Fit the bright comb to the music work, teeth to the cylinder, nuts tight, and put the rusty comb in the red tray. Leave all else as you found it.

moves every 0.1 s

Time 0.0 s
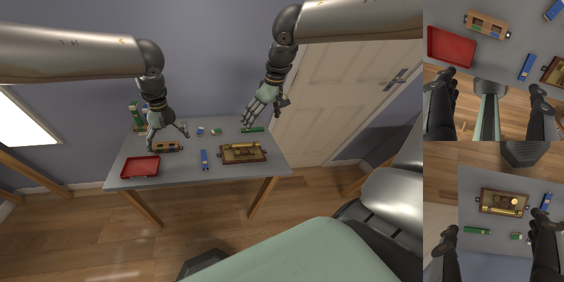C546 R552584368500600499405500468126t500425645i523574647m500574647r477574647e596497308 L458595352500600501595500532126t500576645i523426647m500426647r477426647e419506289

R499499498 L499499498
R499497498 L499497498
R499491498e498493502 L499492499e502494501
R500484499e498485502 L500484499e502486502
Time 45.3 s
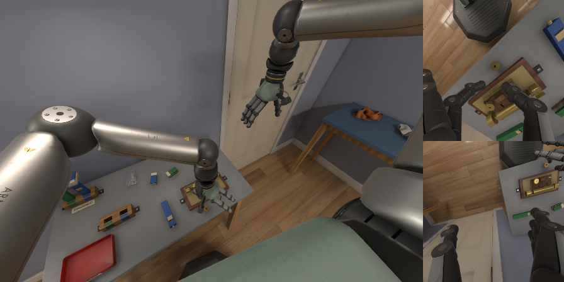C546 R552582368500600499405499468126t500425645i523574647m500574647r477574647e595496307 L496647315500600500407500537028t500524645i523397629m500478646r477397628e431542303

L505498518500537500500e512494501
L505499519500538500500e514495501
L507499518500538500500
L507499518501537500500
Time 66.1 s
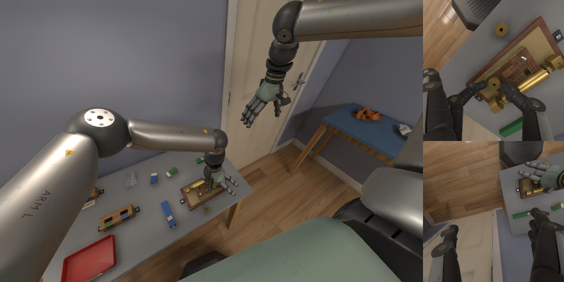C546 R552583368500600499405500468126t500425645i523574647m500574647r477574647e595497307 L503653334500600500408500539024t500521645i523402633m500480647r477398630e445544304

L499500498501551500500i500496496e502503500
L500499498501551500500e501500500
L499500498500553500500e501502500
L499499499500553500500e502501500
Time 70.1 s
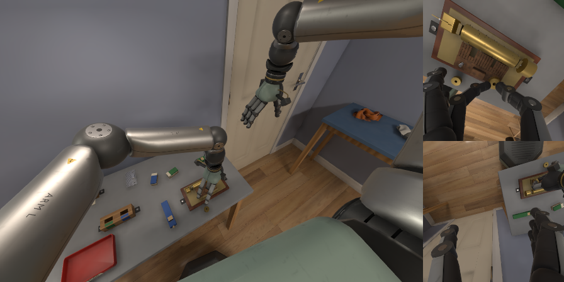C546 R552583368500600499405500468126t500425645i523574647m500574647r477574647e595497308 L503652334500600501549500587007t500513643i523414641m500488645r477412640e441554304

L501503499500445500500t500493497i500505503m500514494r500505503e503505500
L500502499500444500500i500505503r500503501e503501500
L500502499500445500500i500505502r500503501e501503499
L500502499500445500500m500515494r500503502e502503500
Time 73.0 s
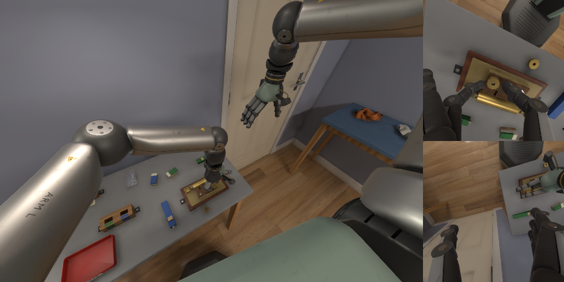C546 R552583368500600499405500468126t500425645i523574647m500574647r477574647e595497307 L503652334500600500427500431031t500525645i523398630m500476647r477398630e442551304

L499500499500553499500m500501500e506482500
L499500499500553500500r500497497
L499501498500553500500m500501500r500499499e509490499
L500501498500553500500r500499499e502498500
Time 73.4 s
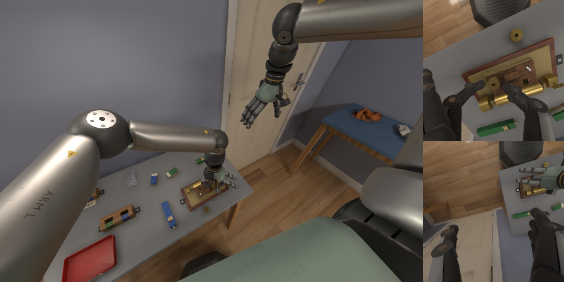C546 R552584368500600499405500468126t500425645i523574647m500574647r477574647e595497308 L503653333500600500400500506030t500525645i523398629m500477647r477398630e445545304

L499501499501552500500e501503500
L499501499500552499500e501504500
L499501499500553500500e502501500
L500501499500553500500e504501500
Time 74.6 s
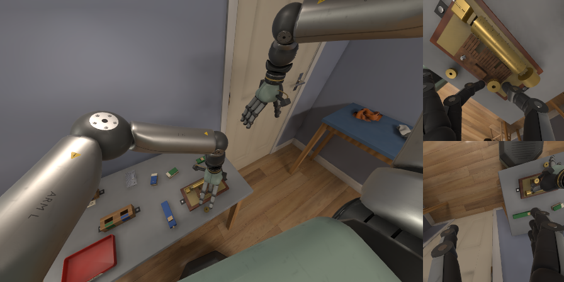C546 R552584368500600499405500468126t500425645i523574647m500574647r477574647e595497308 L503655334500600500536500593030t500525645i523398629m500477647r477399630e446546304

Lt500499500m500502500
L499499499500499499500t500496500m500505500
L499500499500498499500m500505500
Lt500496500m500505500
L499499499501498500500t500496500m500506500
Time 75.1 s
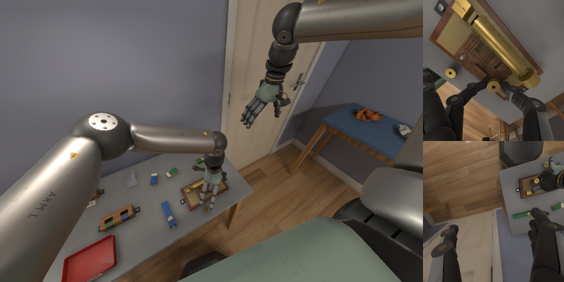C546 R552584368500600499405500468126t500425645i523574647m500574647r477574647e595497308 L503655334500600500535500594023t500522645i523398629m500481647r477399630e445547304

L499499499501494500500t500501500m500501499
L499499499500488500500t500494498i500502502m500511496r500500499
L499499499500476500500t500488495i500506505m500520491r500503502
L500499499500466500500t500483493m500526488r500506505
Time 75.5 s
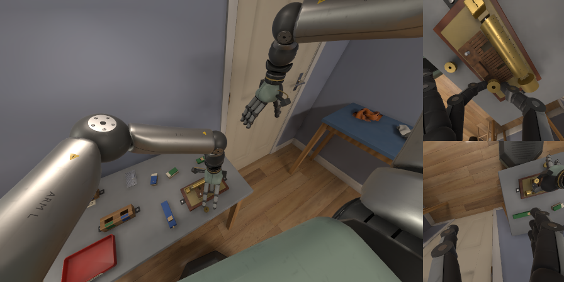C546 R552584368500600499405500468126t500425645i523574647m500574647r477574647e595497308 L502655334500600500515500599019t500520644i523399631m500483646r477401633e444549304

L500499499500461500500i500506505r500506505
L500498499500461500500i500506505r500505504
L499498499500461500500i500506505r500504503
L499499499500461500500i500507505
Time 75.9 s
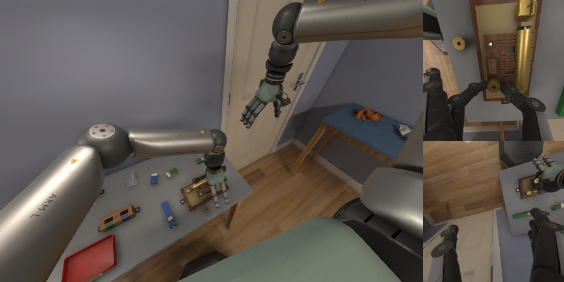C546 R552584368500600499405500468126t500425645i523574647m500574647r477574647e595497308 L503655334500600500464500593017t500519644i523405636m500484646r477408638e442555304

L499499499500461500500e500506500
L499498499500460500500e502500501
L499498499500460501500i500502501r500501501
L499499499500463501500i500503501e503499499
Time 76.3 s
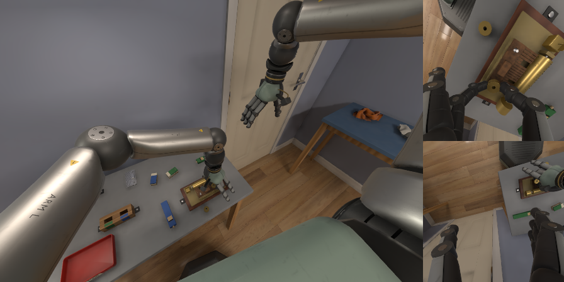C546 R552583368500600499405499468126t500425645i523574647m500574647r477574647e595497307 L503654334500600500417500556017t500519644i523411640m500484646r477410639e441556304

L499498499500477500500
L499495499i500504502
Li500506503
hold
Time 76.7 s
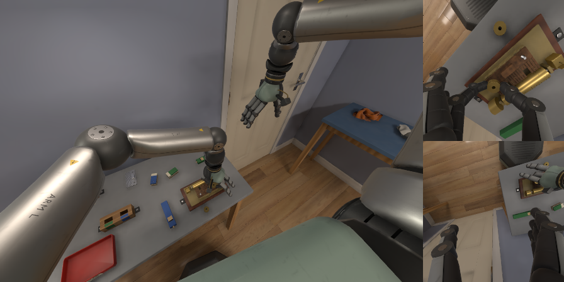C546 R552583368500600499405500468126t500425645i523574647m500574647r477574647e595497308 L503654334500600500405500531017t500519644i523415642m500484646r477411640e441555304

Li500505503
Li500504502
L499498498
L499492498t500487495i500501500m500522490
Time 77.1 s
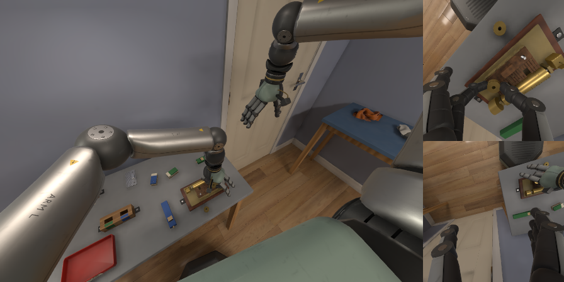C546 R552583368500600499405500468126t500425645i523574647m500574647r477574647e595497307 L503654334500600500405500532017t500519644i523421645m500484646r477411640e441555304

L500486498t500487496i500501500m500521491e501489500
Re498500503 L502485494501498500500t500488496e503485500
L506488489500495500500m500520492e504485501
L512493480500491500500e506493501
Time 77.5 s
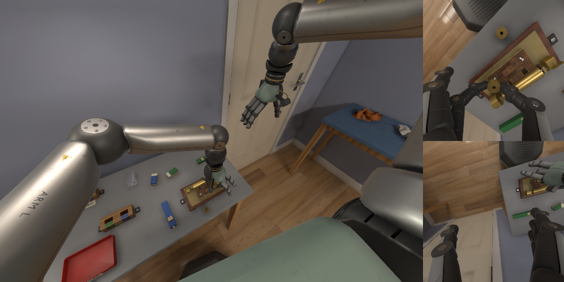C546 R552584368500600499405500468126t500425645i523574647m500574647r477574647e595497308 L504649331500600500404500528018t500519644i523423645m500484646r477411640e442549304

L517499473500487500500t500488496m500519492
L516508473500487500500
L513518479500490500500
L507527488500495500500
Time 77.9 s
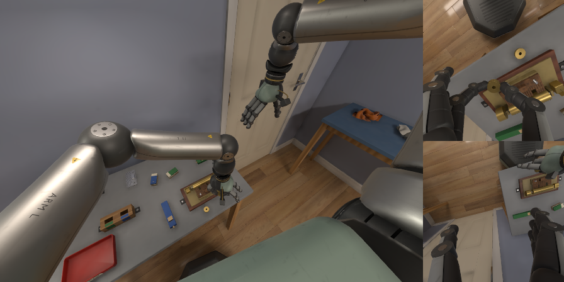C546 R552584368500600499405500468126t500425645i523574647m500574647r477574647e595497308 L510653321500600500401500511018t500519644i523423645m500484646r477411640e445554304

L502532494
L500527497
L499517499
L500510499e499512498
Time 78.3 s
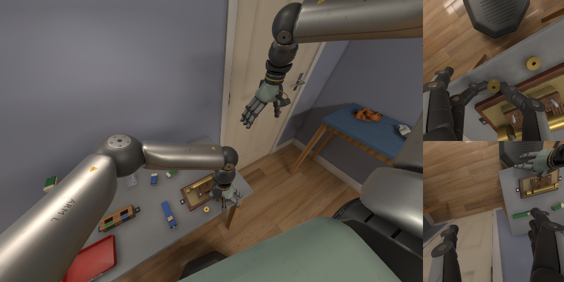C546 R552584368500600499405500468126t500425645i523574647m500574647r477574647e595497308 L511664320500600500400500509018t500519644i523423645m500484646r477411640e447561303

L499506498e500509499
hold
L500500499
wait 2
Lt500491497m500514495
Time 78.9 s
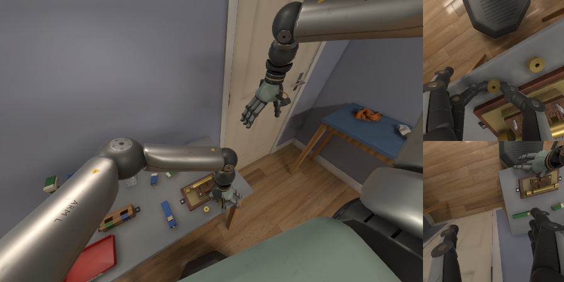C546 R552583368500600499405500468126t500425645i523574647m500574647r477574647e595497308 L511666320500600500400500510018t500520644i523423645m500484646r477411640e447563303

Lt500497499m500505498
Lt500501500m500499500
hold
Lt500501500
Lt500501500m500499500
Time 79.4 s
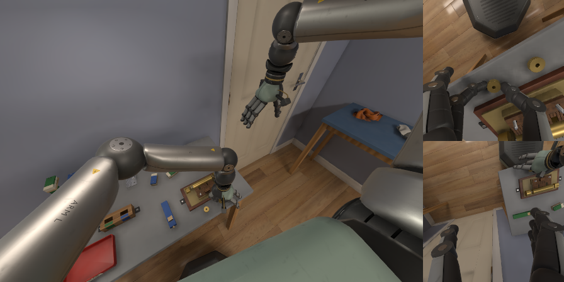C546 R552583368500600499405500468126t500425645i523574647m500574647r477574647e595497308 L511666320500600500400500510021t500521644i523423645m500482646r477411640e447563303

Lt500502500m500498500
Lt500503500
Lm500498500
L499499499m500498500
L499498499t500502500
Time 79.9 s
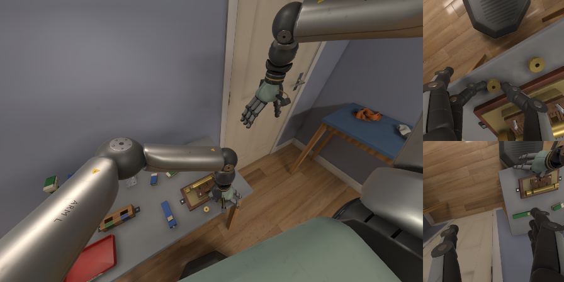C546 R552583368500600499405500468126t500425645i523574647m500574647r477574647e595497308 L511666320500600500400500510026t500524644i523423645m500480646r477411640e447563303

L499497499t500501500
L499494498t500499500i500488494m500499500r500493495
L500485498i500483491
L500476499t500499500i500481489m500499500
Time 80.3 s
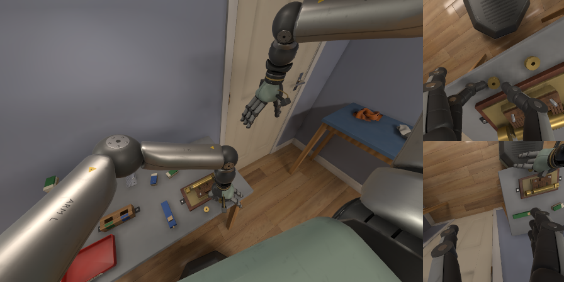C546 R552583368500600499405500468126t500425645i523574647m500574647r477574647e595497308 L511661320500600500400500510026t500523644i523410639m500479646r477406636e446562303

L498468500i500488491r500495496
L496465501500502500500r500495496e494472501
L491474503500511500500i500493494e495467502
L487485505500522500500i500493494r500496497e494474500
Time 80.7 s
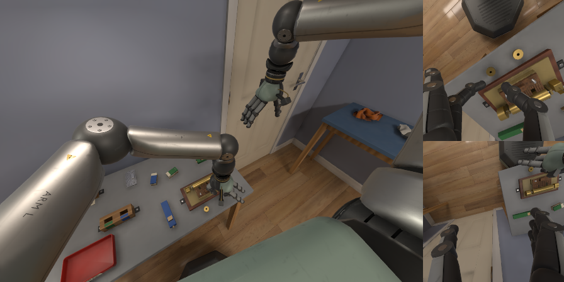C546 R552583368500600499405500468126t500425645i523574647m500574647r477574647e595497307 L509649321500600501402500521027t500523644i523403634m500478646r477401633e444550304

L483493508500530500500i500492493r500496496
L480498509500534500500i500497497
L478499510500536500500r500496496e487493499
L479499509500535500500r500496496
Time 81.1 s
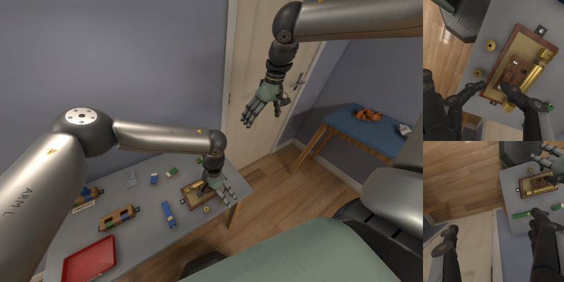C546 R552583368500600499405499468126t500425645i523574647m500574647r477574647e595497308 L500648326500600500425500567027t500523644i523398629m500478646r477401632e438544304

L483499507500532500500r500496496
L488500505500527500500
L492506503500515500500
L494510502500505500500
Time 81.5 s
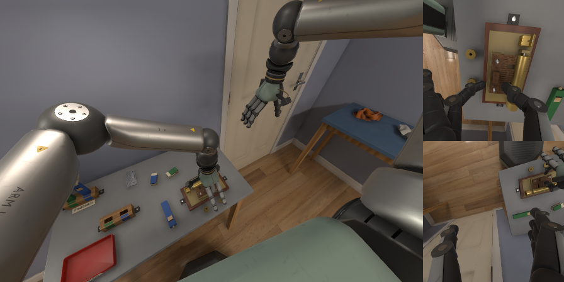C546 R552583368500600499405500468126t500425645i523574647m500574647r477574647e595497308 L496649329500600500450500587027t500523644i523398629m500478646r477401633e436541303

L496507500
L497502500r500496496
L499500499
hold
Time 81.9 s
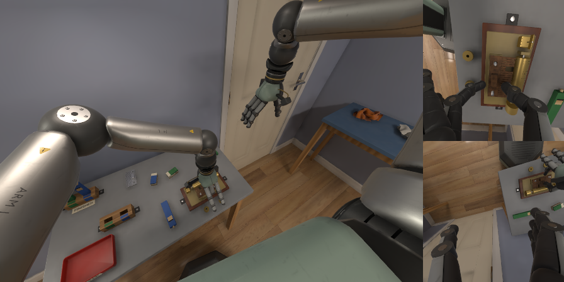C546 R552583368500600499405500468126t500425645i523574647m500574647r477574647e595497307 L495651329500600500450500587027t500523644i523398629m500478646r477402633e435542303

hold
Lr500496496
L499500499t500500501m500501501
L499504498t500497500m500504500
L499508498i500501501m500505499r500496497
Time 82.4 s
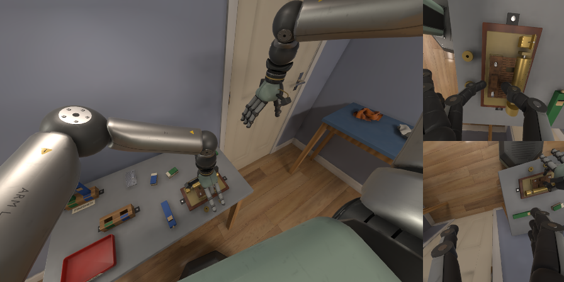C546 R552583368500600499405500468126t500425645i523574647m500574647r477574647e595497307 L495651329500600500450500587026t500523645i523398629m500479647r477402633e435543304

L500509498t500499500i500499500m500501500r500495496
L500507498m500501500
L499504498t500495499i500502502m500508498r500499499
L499502499t500499500i500501500m500501500r500499499
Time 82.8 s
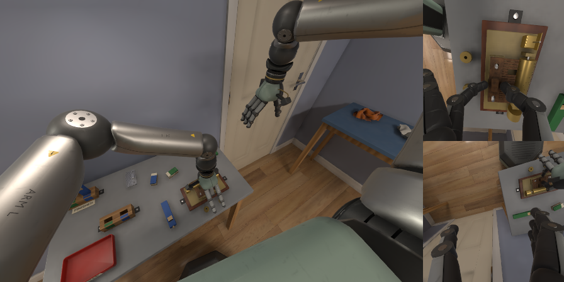C546 R552583368500600499405500468126t500425645i523574647m500574647r477574647e595497307 L495655329500600500450500587020t500521645i523398630m500483646r477399630e436545304

Lt500498499m500503499
Lt500500501i500498498m500496501r500498498
Li500496496m500497501
Li500496496
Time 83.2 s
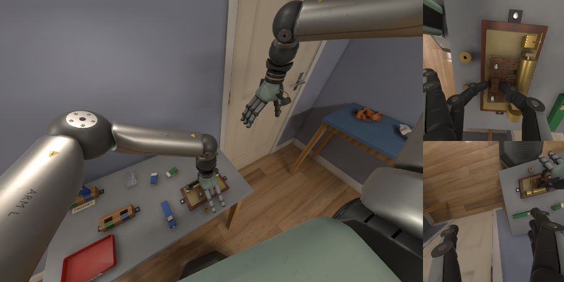C546 R552583368500600499405500468126t500425645i523574647m500574647r477574647e595497307 L495655329500600500450500587019t500519645i523400632m500483646r477400631e436546304

Lr500497497
Li500496496
Lt500498500i500497497m500501500r500498498
Lt500495500m500505500
Lt500495500
Lt500495500m500505500
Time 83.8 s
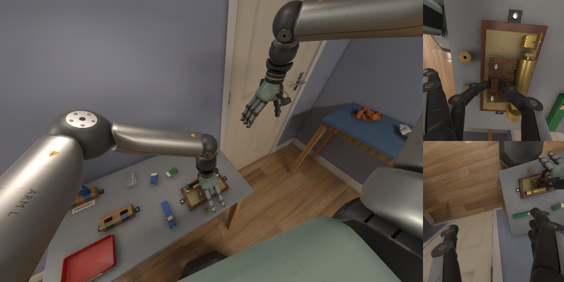C546 R552583368500600499405500468126t500425645i523574647m500574647r477574647e595497307 L495655329500600500450500587014t500517645i523401633m500485647r477400632e436545304

Lt500500499m500505500
Lm500505500
Lt500495498m500506498
Lt500487496i500499499m500515493r500500499
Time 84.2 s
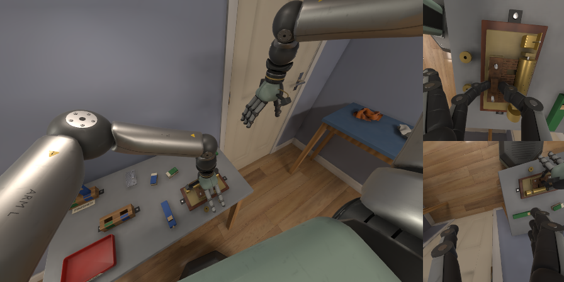C546 R552583368500600499405500468126t500425645i523574647m500574647r477574647e595497307 L495655329500600500450500587011t500517645i523402633m500488647r477400632e436546304

Lt500481492i500502502m500523487r500503503
Lt500481492i500505504m500526485r500506504
Li500505504m500527485r500506504
Li500505504r500506504
